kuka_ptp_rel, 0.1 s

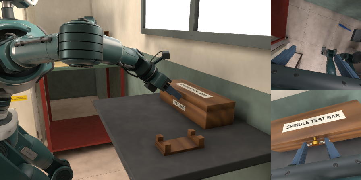R joints 111 64 -121 117 -137 53 -103, 555 -297 74, 76 -4 -65, -5 -100 0, 48. L joints 86 -21 68 103 89 110 99, 408 408 122, 0 0 -100, 0 -100 0, 110. Torso joints 344. Base. Camera 112 -974 328, 37 88 -29, 92 -39 -1

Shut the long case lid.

R: PTP_REL {A1 1.47, A2 1.45, A3 0.45, A4 2.29, A5 1.27, A6 1.73, A7 -0.91}
R: GRIP(60.4)
L: PTP_REL {A1 -0.01, A2 0.02, A3 0.02, A4 -0.08, A5 0.02, A6 -0.01, A7 0.06}
